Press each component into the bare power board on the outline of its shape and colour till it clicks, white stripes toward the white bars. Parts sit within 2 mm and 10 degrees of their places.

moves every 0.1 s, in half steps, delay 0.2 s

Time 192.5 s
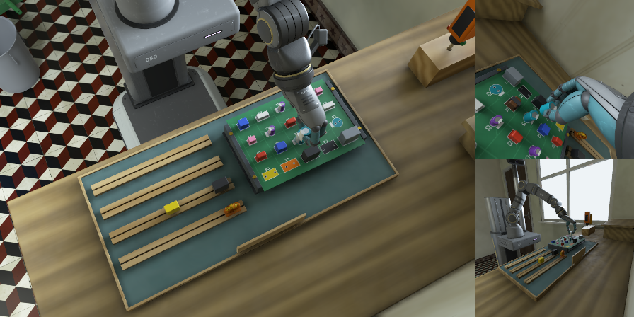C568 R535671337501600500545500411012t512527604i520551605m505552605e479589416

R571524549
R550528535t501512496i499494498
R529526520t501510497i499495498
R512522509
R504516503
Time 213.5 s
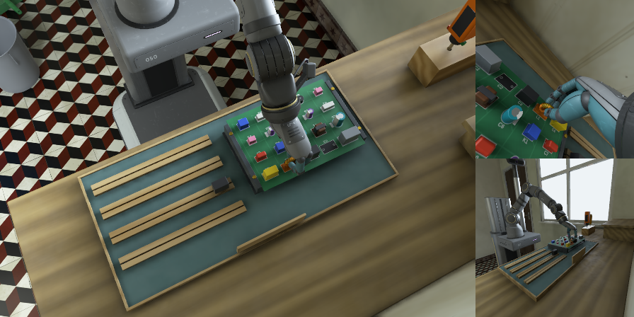C568 R528679324500600500541500409007t512529604i520548605m505549605e485594409

R498528500
Rt503522491m499491496
R500526500i497489495
hold
hold
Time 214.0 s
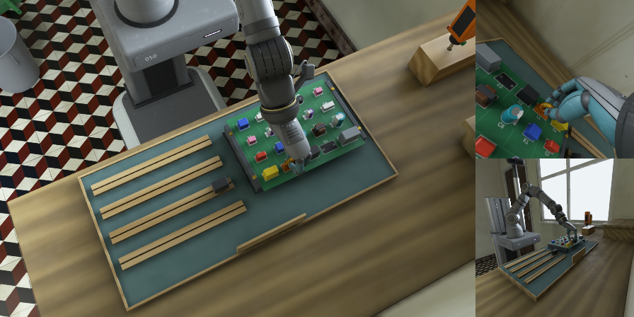C568 R527680324501600499541499409005t512530604i521547605m506548604e485594408

R500512500t502517493i497492497m499493497e509504504
R500500500t501506498i499497499m500498499e506502509
R500498500t500499500i500501500m500501500
Ri501501500m500502500
Rt500499500i501502500m500502500
R498496500t500498500i500502500m500502500
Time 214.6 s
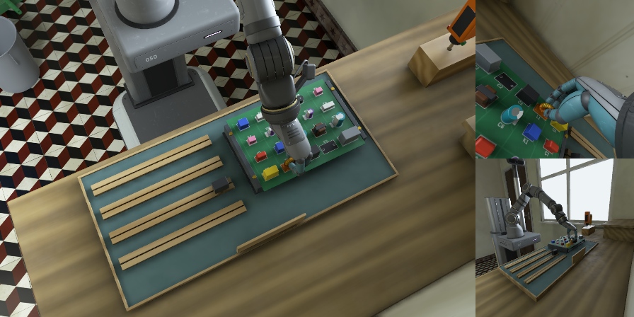C568 R528680324500600500541500409009t512527604i521548605m506549604e486595409

R488478498i500502500m500502500
R475456493m500501500
R442446482500498500500i500502500
R412450474500496500500t501498500i499504500m500503501
R386468466502496500500t501495500i499507500m500506501
R377486464502496500500
